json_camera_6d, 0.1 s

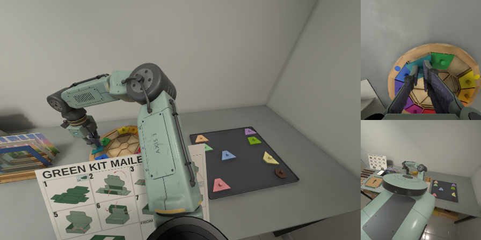R -404 118 604, 0 77 64, 7 -64 77, 10. Base. Camera 1348, 0 -77 -64
{"arm": {"position": [-0.404, 0.118, 0.604], "rotation": [-0.998, -0.043, 0.053, 0.069, -0.640, 0.765], "gripper": 0.010}, "base": [0.000, 0.000, 0.000]}

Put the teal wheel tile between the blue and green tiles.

{"arm": {"position": [-0.403, 0.129, 0.614], "rotation": [-0.997, -0.049, 0.060, 0.077, -0.640, 0.765], "gripper": 0.000}, "base": [0.000, 0.000, 0.000]}
